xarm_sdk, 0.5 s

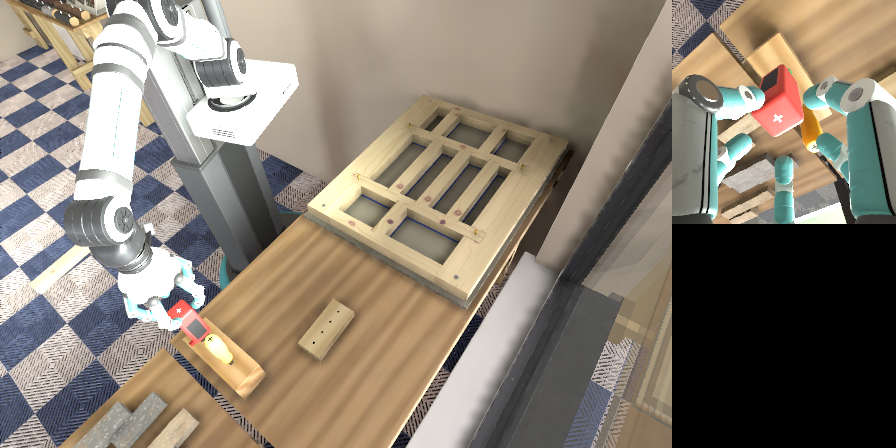R 288 -605 255, 1 0 -100, 96 -28 0, 62, tips 0 -39 146, 37 -12 147, 23 31 147, -23 31 146, -37 -12 147. Base. Camera 782 -794 900, -32 55 -77, 92 37 -11
arm.set_servo_cartesian([287.5, -605.0, 254.6, 179.7, -0.3, 73.5])
arm.set_gripper_position(332)
arm.move_thumb(0.0, -39.2, 146.2)
arm.move_index(37.1, -11.9, 146.7)
arm.move_middle(22.9, 31.4, 146.9)
arm.move_ring(-22.7, 31.4, 146.4)
arm.move_little(-36.9, -11.7, 146.5)
base.move(0.0, 0.0, 0.0)

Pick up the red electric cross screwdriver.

arm.set_servo_cartesian([284.4, -610.6, 255.3, 179.6, 0.1, 73.4])
arm.set_gripper_position(333)
arm.move_thumb(0.0, -39.9, 146.4)
arm.move_index(37.4, -11.9, 146.8)
arm.move_middle(22.7, 31.6, 146.7)
arm.move_ring(-22.8, 31.7, 146.5)
arm.move_little(-37.3, -11.8, 146.6)
